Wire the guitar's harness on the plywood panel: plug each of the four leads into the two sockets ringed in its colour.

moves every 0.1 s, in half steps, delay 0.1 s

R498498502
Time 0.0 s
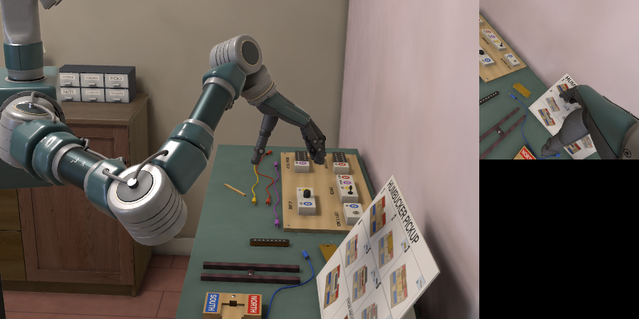C519 R523595543500600500598500520096t515488623i521606624m504606625r487607622l472604602e464591477

Rm500498500
Ri498500500m500481499r500489501l500498501
Ri496500500m500456485r500458494l502476507
Ri495500500m502445462r502437467l506446496
Rm502459456r503449447l507439468
Ri498500500m502482469r502477457l505461455
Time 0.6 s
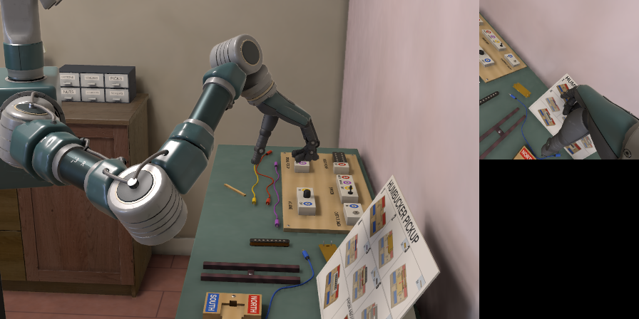C519 R523595543500600500598500520076t515488623i517605624m505553599r488550603l476562606e464591477

Rl501489465
Rm500499494r500500496l500500486
Rm500500495r500500498l501500497
Rr500500498l501500498 B503504500
Rr500500498 B510513500
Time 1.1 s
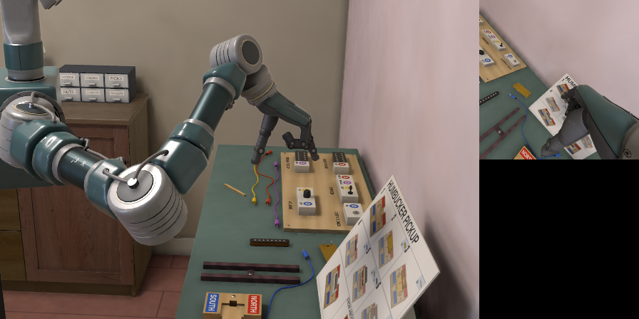C519 R523595543500600500598500520072t515488623i515605624m506543575r490539570l479538563e464591477

Rr500500498 B520527500
Rr500500498l500500498 B530539499
B535546499
R500500506 B537547499
Rr500501499l500501499 B533544500
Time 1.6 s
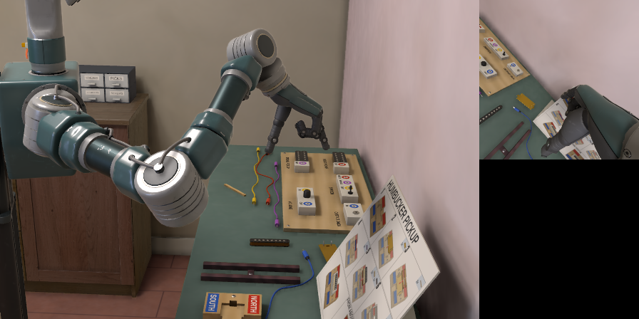C519 R531595562500600500598500520072t515488623i515605624m506543574r490539567l479538560e472591493

B527535500
B518523500
B508510499
hold
hold
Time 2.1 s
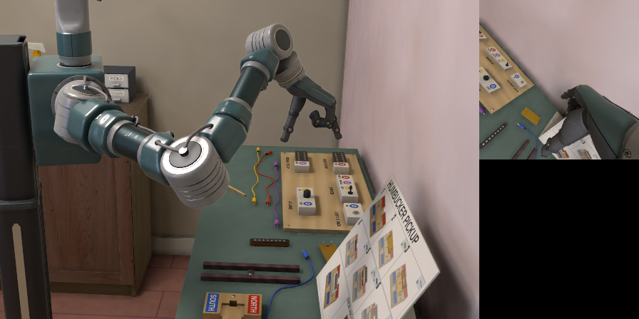C519 R539595577500600500598500520072t515488623i515605624m506543574r490540566l479539559e480591510

hold
hold
hold
hold
hold
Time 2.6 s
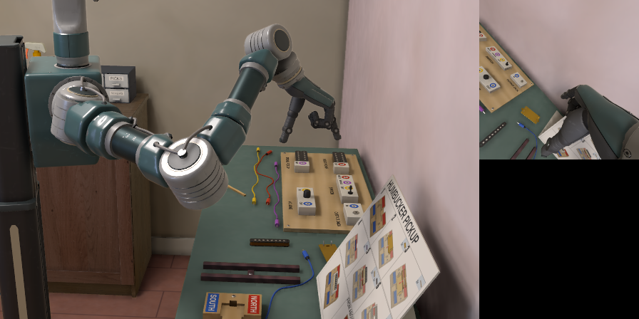C519 R538595576500600500598500520072t515488623i515605624m506543574r490540566l479539559e480591510

hold
hold
hold
R496514502500502498500t500505501i500495501
R496530504500504494500t500511501i500490501
R494548504501508486500t500512501i500488501
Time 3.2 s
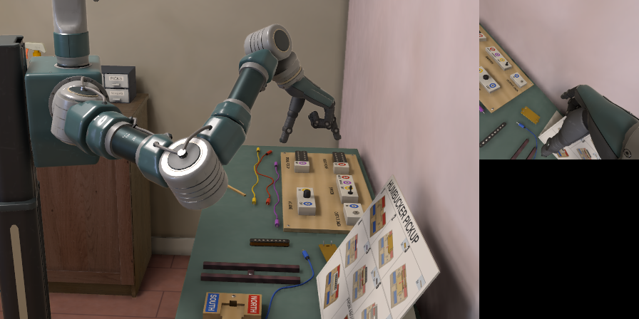C519 R538596576501600500598499519070t515489623i515604624m506543574r490540566l479539559e479592510

R494558504502514480500t500511499i500487495
R494568502502518474500t500510494i500487488
R496572502504518470500t500512487i500487483
R494580502506518468500t501511484i501490488
R492588503508514469500t501510488i501490494
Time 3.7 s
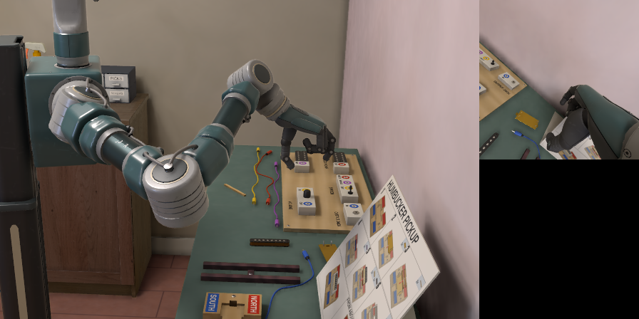C519 R539611576519598501598481507038t515509619i516581614m506543574r490540566l479539559e472598503

R494598504514506475500t501512494i501490499
R496602502519498483500t501510498i501495500
R496598500524490496500t500504499i500495500
R496590500526484506500i500497500
R498578500525480514500
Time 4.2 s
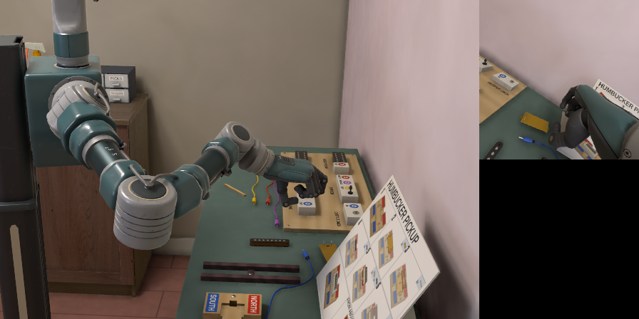C519 R538636577536592513593464500017t517524607i517569608m506543574r490540566l479539559e459604496

R500568500525478518500t500502500
R500560500525478520500t501504500
R500558500523480520500t500501500i500498499
R500554500521482518500t500505498i501494497m500500498r500500497l500500498
R500548502519486515500t500500499i500499500m500500501r500500499l501500500
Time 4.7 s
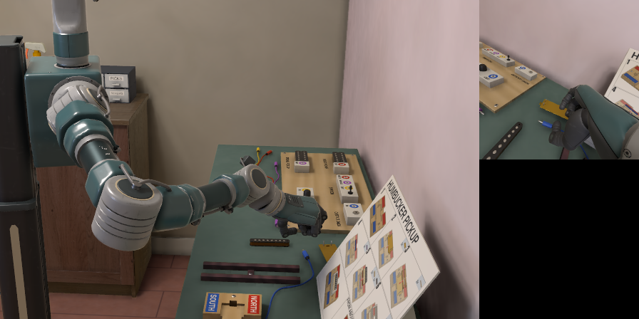C519 R538654577517591538597478511014t517526606i517566608m506543574r490540566l479539559e454602493

R500540502513490511500t501501501i500502501m500500501r500500501l500500501
R500534502507492509500t500499501
R498524502504496504500t500500501r500500501
R498514502502498502500
R496506502
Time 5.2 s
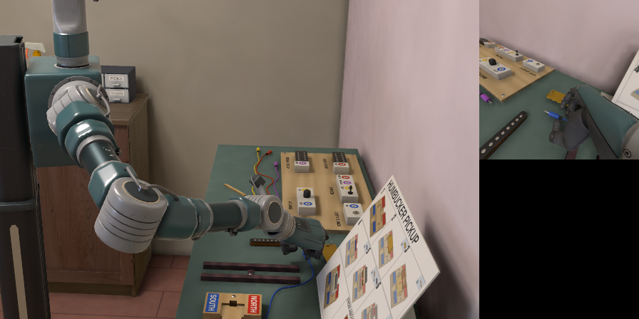C519 R538664578504588548597486518013t517527606i518567608m506543574r490540566l478539560e455604494

hold
hold
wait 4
R496498504
hold
R496498504
